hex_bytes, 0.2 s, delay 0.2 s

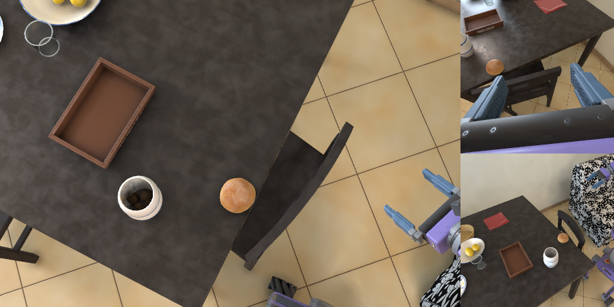R 346 1130 194, -52 54 66, 74 -11 67, 94. Camera 1358, -1 97 24, 100 1 0

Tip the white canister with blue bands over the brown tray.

87779B8AF8758337ED000
